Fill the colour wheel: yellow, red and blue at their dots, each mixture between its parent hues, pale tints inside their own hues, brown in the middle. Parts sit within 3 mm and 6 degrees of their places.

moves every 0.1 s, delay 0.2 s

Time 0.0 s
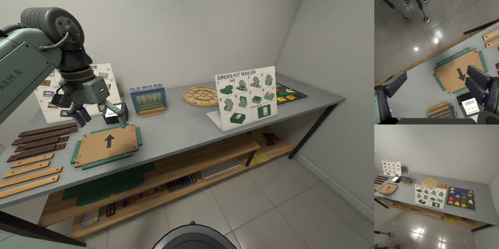C540 R436564334500600500401500512120e420543254

hold
R500497500
R500490500e500491500
R500481500e500482500
R500476500e500477500
R500476500e500477501
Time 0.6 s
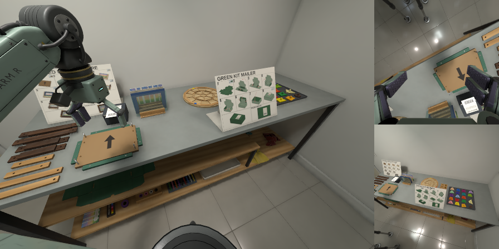C540 R436564334500600500401500512120e420544254

R500479500e500478500
R500486500e499483499
hold
hold
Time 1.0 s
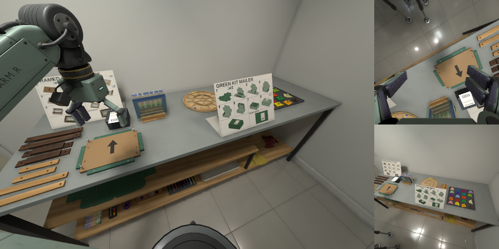C540 R436564334500600500401500512120e420544254

hold
hold
hold
hold
R501498503501500501500
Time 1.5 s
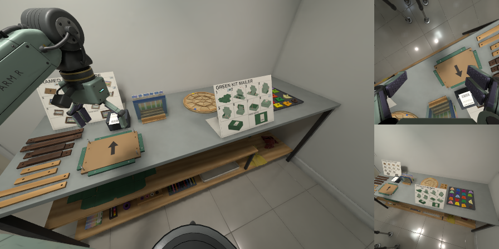C540 R436565334500600500401500512120e420543254

R502496507502500502500
R504493513504501503500e500502511
R506489519506501505500e501502516
R509485525508501506500e502501520
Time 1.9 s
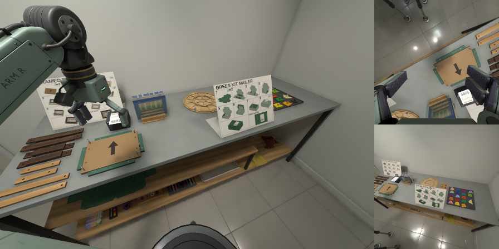C540 R437563336498600502401498513120e420543255

R512481531511502507500e503500524
R516476536513502507500e504502529
R520471539515502507500e506502532
R524466541518501507500e509502535
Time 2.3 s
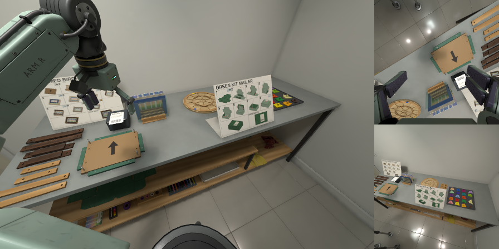C540 R441556347489598516402487514120e421543263

R528461542520501506500e511503538
R533456543522501505500e514504541
R537451542524501503500e518502543
R541446539525500500500e522503544
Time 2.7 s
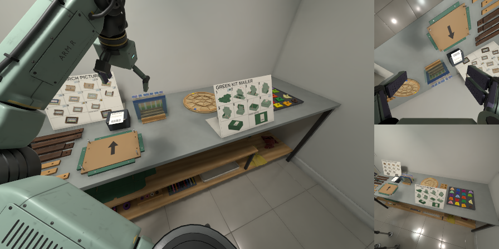C540 R450544362482591537403477512120e425544278

R544442535526500498500e526503545
R544441530526500495500e529504544
R544440525526499492500e533504543
R542441519525498489500e536505541
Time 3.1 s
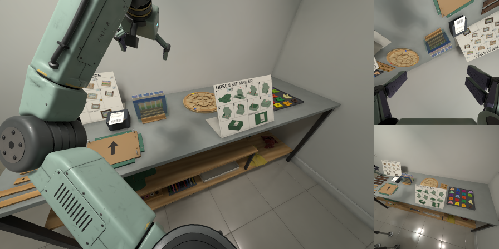C540 R469518380482571569403474502120e434544297

R539442514524498486500e539505539
R536445510523498484500e542506537
R531450508520498482500e544506534
R527456506518498481500e546506531
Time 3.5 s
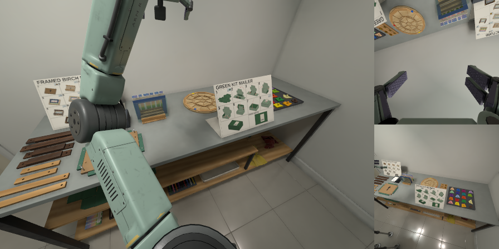C540 R486494387491546588400492494120e450545314

R522463505515497480500e546506526
R519469504512497480500e547506522
R516476505510497480500e547505519
R513482505508497481500e543505515
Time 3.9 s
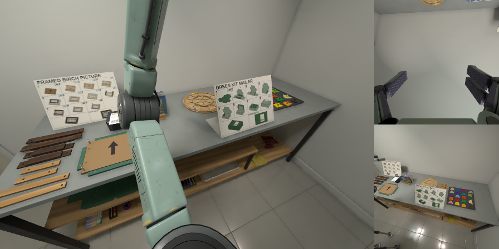C540 R497477390498527596403522492120e469547327

R511489507505497482500e542505512
R510493507503497483500e541505509
R510497507502498484500e538505507
R509500507501498486500e532504504
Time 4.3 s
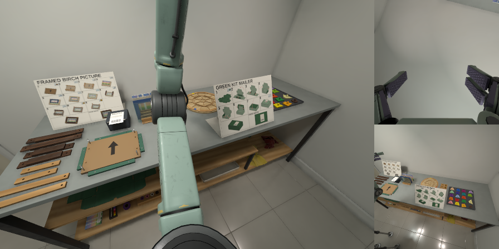C540 R502470392501518598413549492120e488548333

R507502507500498489500e528503502
R507503506499498491500e523502501
R506503505499498492500e520502501
R505503504499498494500e515502500
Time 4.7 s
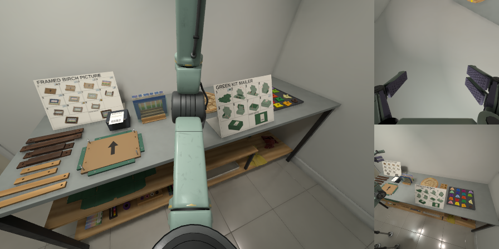C540 R505470395502517598424564490120e502550335

R503503502e510501500
R501502501500500499500
R501500500500500499500
hold
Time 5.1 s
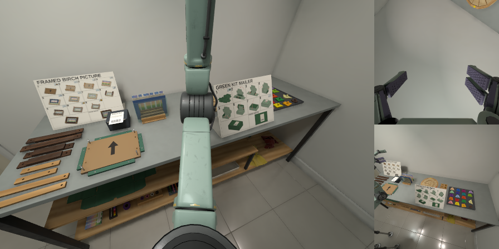C540 R507471396501519598429569488120e508550335

hold
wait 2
R500500499
R502499498500500498500
R504499497500500496500e511501499
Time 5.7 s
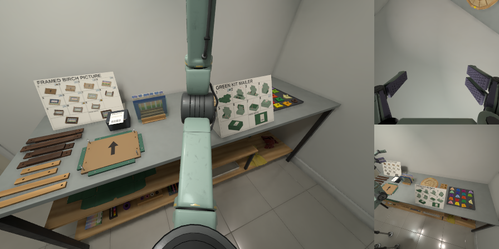C540 R507472396501519598430570488120e509551336

R506499496501500494500e518500498
R509499495501499492500e523500497
R510500494500499491500e526499496
R510502492499499489500e531499494
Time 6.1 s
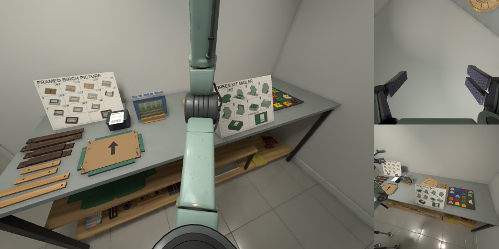C540 R509471395502518598433574488120e513550335

R511505492499499487500e533500493
R513509493498499485500e537500490
R514513493496499484500e540499487
R515518493494499484500e541499484
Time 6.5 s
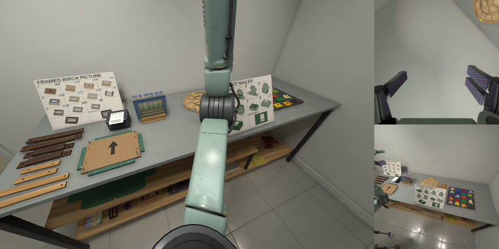C540 R513472392504518598446583487120e525550333

R517523493492498483500e544499480
R519530494489498483500e545499476
R522536494487498483500e545499472
R526543493484499483500e545499468
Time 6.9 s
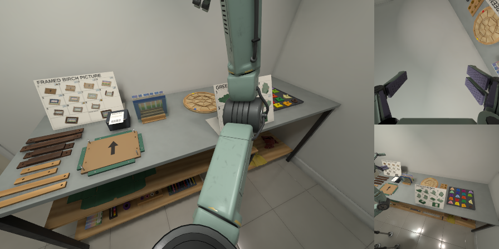C540 R519479389508524597468592480120e543550326

R530549491482499484500e543500465
R534555488480499486500e542500461
R536558484478499488500e539500458
R538560479476499490500e536499455
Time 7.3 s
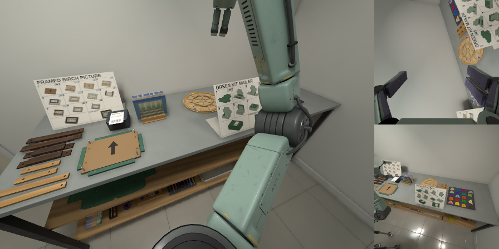C540 R530497386515541590492591459120e562550313

R540562474475499493500e532500454
R540562469475500496500e528501453
R540563463475500498500e525501451
R538560458475500501500e521500451
